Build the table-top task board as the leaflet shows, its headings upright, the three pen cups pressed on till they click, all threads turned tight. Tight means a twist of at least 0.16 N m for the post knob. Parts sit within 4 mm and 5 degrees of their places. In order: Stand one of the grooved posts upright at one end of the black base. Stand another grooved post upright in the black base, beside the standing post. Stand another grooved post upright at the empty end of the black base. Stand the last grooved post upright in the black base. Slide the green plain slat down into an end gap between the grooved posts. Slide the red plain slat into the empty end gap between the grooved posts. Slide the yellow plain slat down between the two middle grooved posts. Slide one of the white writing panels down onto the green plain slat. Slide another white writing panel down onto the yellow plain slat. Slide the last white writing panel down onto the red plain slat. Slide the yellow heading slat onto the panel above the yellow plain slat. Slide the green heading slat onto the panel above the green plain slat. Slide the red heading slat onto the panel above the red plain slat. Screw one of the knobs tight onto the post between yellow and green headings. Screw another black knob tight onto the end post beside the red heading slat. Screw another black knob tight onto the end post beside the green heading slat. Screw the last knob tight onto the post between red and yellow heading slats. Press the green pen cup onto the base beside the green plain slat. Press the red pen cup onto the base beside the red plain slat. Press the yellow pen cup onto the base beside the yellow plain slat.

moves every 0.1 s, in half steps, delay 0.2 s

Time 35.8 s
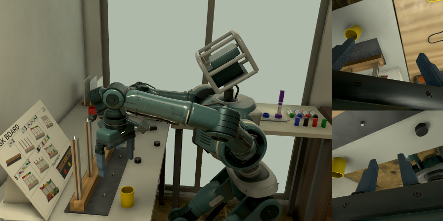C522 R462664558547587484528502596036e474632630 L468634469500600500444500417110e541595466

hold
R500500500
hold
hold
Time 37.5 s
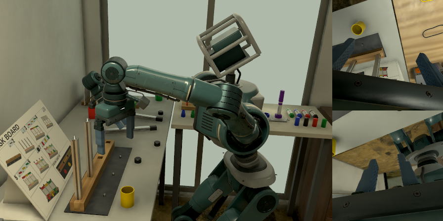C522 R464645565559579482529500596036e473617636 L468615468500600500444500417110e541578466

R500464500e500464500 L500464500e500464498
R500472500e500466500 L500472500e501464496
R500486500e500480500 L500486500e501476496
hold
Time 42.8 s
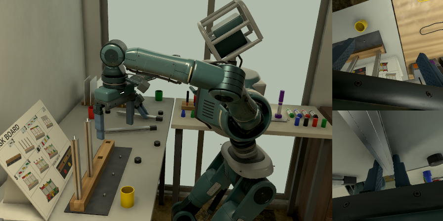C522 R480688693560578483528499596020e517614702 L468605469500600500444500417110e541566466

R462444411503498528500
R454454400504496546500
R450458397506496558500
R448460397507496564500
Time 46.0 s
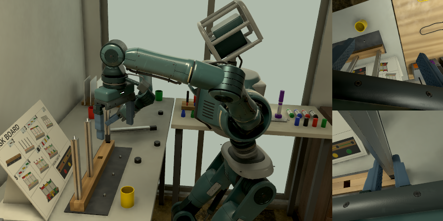C522 R440658600421562506507499600020e483603668 L468605469500600500444500417110e541567466

R502510500
R500512502
R498512500
R500510500
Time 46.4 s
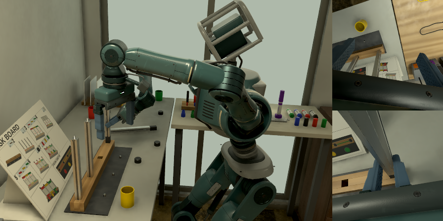C522 R441661600422562506507499600020e482604668 L468605469500600500444500417110e541567466

R500510500500500500500
R500510500
R500510500
R500510500
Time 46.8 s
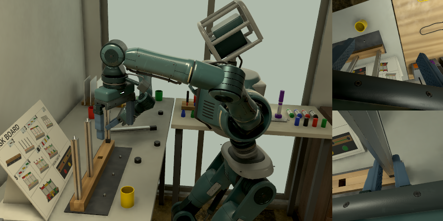C522 R441664600422562506507499600020e482606668 L468605469500600500444500417110e541567466

R500510500e498496498
R500510500e498496498
R500510500
R500512500
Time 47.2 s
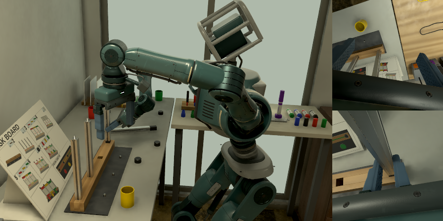C522 R441666600422562506507499600020e482607667 L468605469500600500444500417110e541566466

R500510500
R500506500
hold
hold
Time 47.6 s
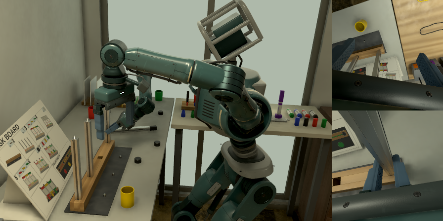C522 R441669600422562506507499600020e481608667 L468605469500600500444500417110e541566466

R500502500500500500516
hold
hold
hold
hold
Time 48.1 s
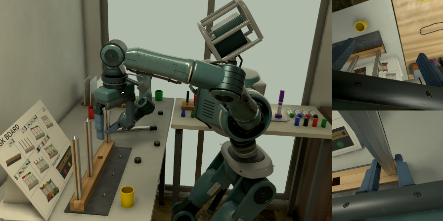C522 R441669600422562506507499600032e481608667 L468605469500600500444500417110e541566466

hold
hold
hold
hold
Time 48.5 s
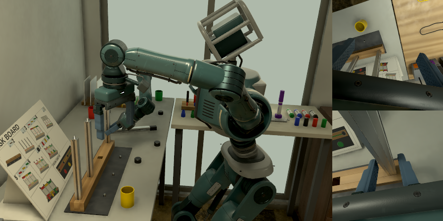C522 R441669600422562506507499600036e481608667 L468605469500600500444500417110e541566466

hold
R516488499
R532474498
R537466504500500498500
R535466514501500494500
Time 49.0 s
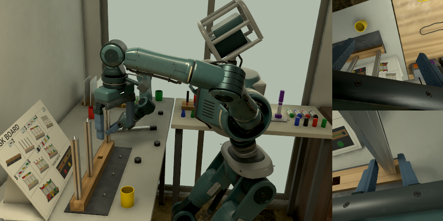C522 R442668599422562506507499600036e481608667 L468605469500600500444500417110e541566466

R535470541505498473500
R538474568511494447503
R544488588512490427500e570468589
R547502597512486415504e568484578
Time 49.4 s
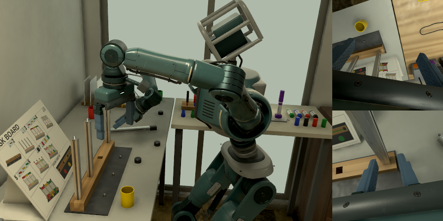C522 R450661604428569507506497600036e485603673 L468605468500600500444500417110e541566466

R548514599509484409500e555504560
R548520599505484410506e537514538
R548522599502484408500
R546524600500486415500
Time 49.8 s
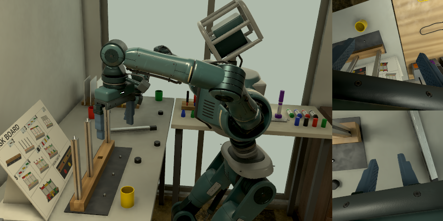C522 R460661624479597509492489599036e499600689 L468605469500600500444500417110e541566466

R539532599500490439500
R530538590500494467500
R518540560500498488500
R507540527
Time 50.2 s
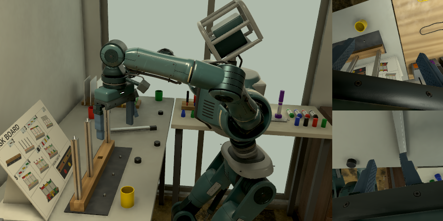C522 R470666646536593510478499597042e503605694 L468605469500600500444500417110e542566466

R501526508502500500500
hold
hold
hold
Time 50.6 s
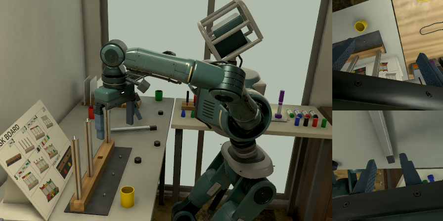C522 R473674654542590510477500597042e507608696 L468605469500600500444500417110e542566466

R500526500
R500552498500498502496
R500556498
R500550500500500500492
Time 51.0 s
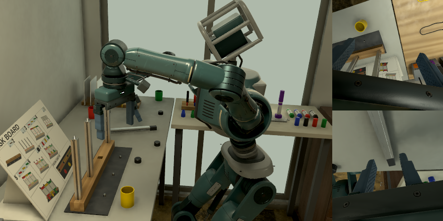C522 R473678654542590510477500597042e506609696 L468605469500600500444500417110e541566466

R500546500e490506492
R500540500
R500522500
R500508500
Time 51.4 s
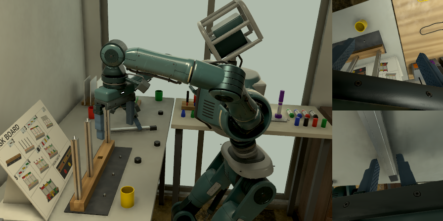C522 R473689654541590511476500597031e504611695 L468605469500600500444500417110e541566466

hold
R500498500500500500469
hold
R500500500
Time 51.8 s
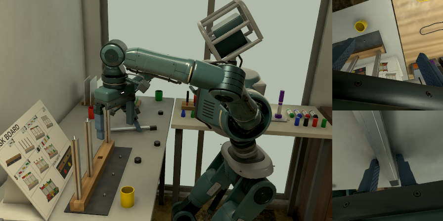C522 R473691654541590510476500597031e503612694 L468605469500600500444500417110e541566466

hold
hold
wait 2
R500472500
R499442496500500502500
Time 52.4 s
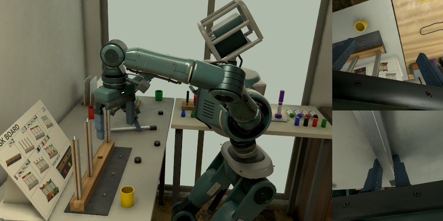C522 R473690654541590510476500597020e503612694 L468605469500600500444500417110e541566466

R500410486500502514500
R499390472501504528500
R495390450500506549500
R490400429501510565500
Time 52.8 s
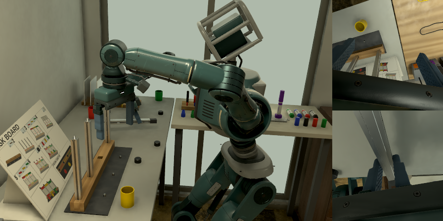C522 R473676652534593510477497597020e506609696 L468605469500600500444500417110e541566466

R482414410500512573500e497464494
R476428395498510573500
R468442384495510574500
R459452379493510574500
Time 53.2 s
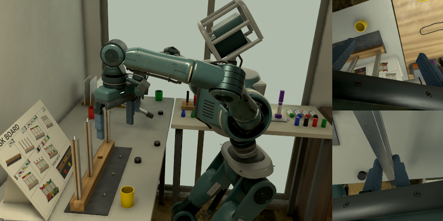C522 R470655635486598511488487599020e510603698 L468605469500600500444500417110e541566466

R453462380493510574500e409458396
R448470377491508575500e407466370
R444476378488506571500e416486354
R442484378487504565500e434486343
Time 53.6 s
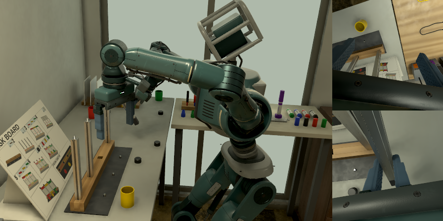C522 R460645609435575510502489599020e493593681 L468605469500600500444500417110e541566466

R443500382491502544500e456490351
R442516386496502523500e472508371
R440538397497502509500e480530394
R444552412e487542413
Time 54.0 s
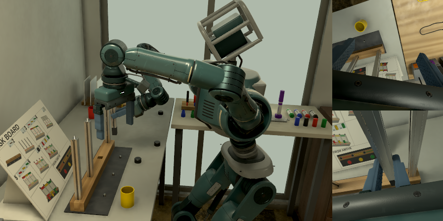C522 R448643582411544507507498600020e478590648 L468605468500600500444500417110e541566466

R462558446
R479556475
R489534494
hold
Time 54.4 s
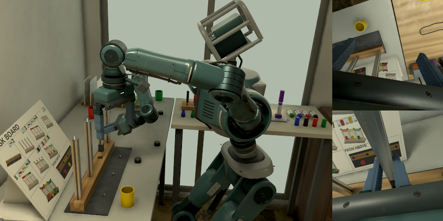C522 R438654565410542507507499600020e475598629 L468605468500600500444500417110e541566466

hold
hold
R500502502
R500504502
R498508502
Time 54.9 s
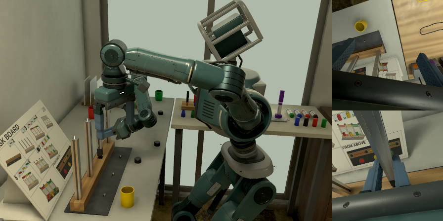C522 R437657565410543507507499600020e474601627 L468605469500600500444500417110e541566466

R498510502
R500512502
R500510502
R500510500
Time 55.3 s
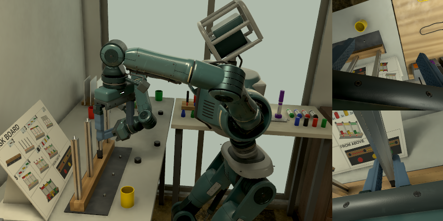C522 R437659565410543507507499600020e474602627 L468605469500600500444500417110e541566466

R500510500
R500514502
R500512502
R500510502
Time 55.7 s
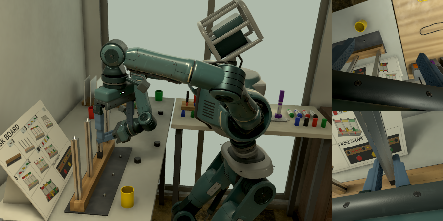C522 R437662565410543507507499600020e474603627 L468605469500600500444500417110e541566466

R500510500
R500512500
R500510502
R500510502
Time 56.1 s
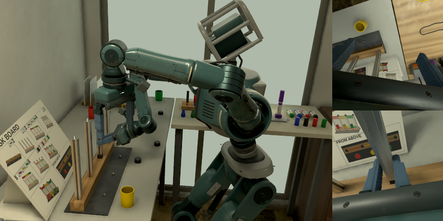C522 R437664565410543507507499600020e474605627 L468605469500600500444500417110e541566466

R500510502
R500512502
R500512500
R500510500
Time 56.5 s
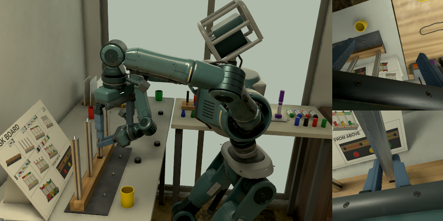C522 R437667565410543507507500600020e474607626 L468605468500600500444500417110e541566466

R500510502
hold
hold
R500500500
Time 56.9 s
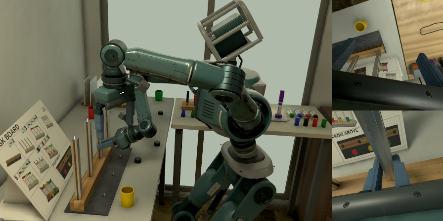C522 R437669565410542507507500600020e474608626 L468605468500600500444500417110e541566466

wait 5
R498500502500500500516
hold
R500500500
hold
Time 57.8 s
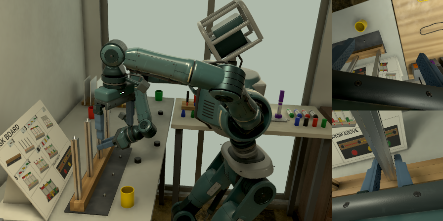C522 R437669565410542507507499600029e474608626 L468605469500600500444500417110e541566466

hold
hold
hold
hold
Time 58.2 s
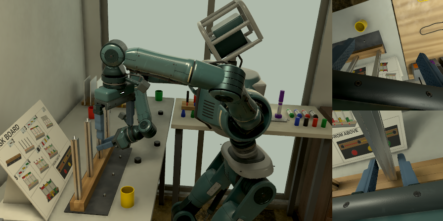C522 R437669565410542507507499600036e474608626 L468605469500600500444500417110e541566466

hold
hold
hold
hold
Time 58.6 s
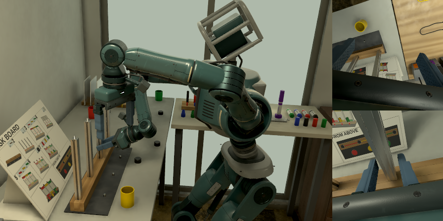C522 R437669565410542507507499600036e474608626 L468605469500600500444500417110e541566466

hold
hold
hold
R502498500
